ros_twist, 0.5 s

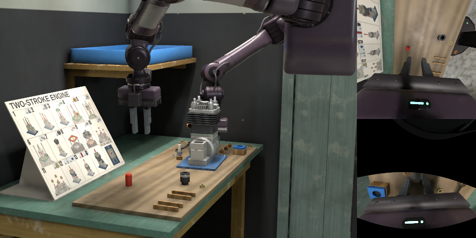R 449 -338 24, 0 0 -100, 97 22 0, 30. L 521 118 184, 1 -11 -99, -100 -5 0, 26. Base. Camera -92 1473 475, 34 -92 -17, -94 -35 0

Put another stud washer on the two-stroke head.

right_twist: {linear: {x: 0.000, y: 0.000, z: 0.000}, angular: {x: 0.00, y: 0.00, z: 0.00}}
right_gripper: {position: 0.022}
left_twist: {linear: {x: 0.000, y: 0.000, z: 0.000}, angular: {x: 0.00, y: 0.00, z: 0.00}}
left_gripper: {position: 0.026}
cmd_vel: {linear: {x: 0.000, y: 0.000}, angular: {z: 0.000}}
